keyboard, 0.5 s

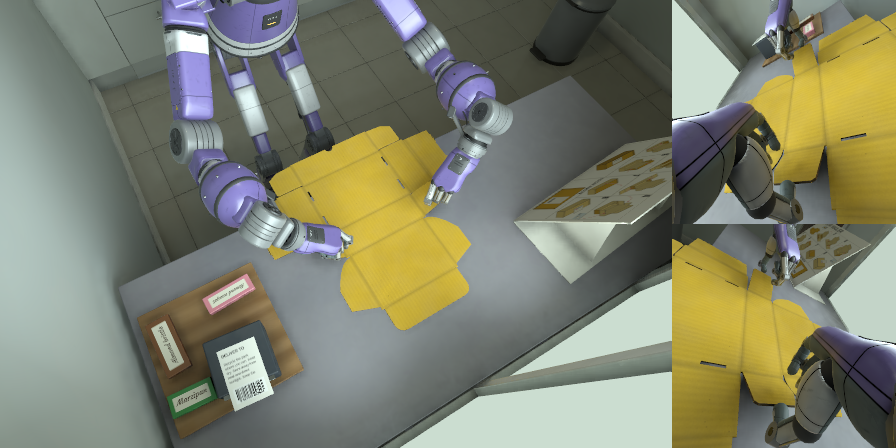R 2 897 346, 8 100 0, 99 -8 7, 25, tips 16 20 106, 16 75 107, 6 43 74, -10 40 66. L 267 901 495, -5 100 -7, 59 8 81, 26, tips 16 -18 106, 16 -76 108, 6 -44 74, -10 -40 66. Base. Camera 935, 2 91 42, 100 -3 0

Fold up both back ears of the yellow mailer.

R> d24 r20 w13 x1 thumb 1 -1 0 L> a20 r20 s11 x4
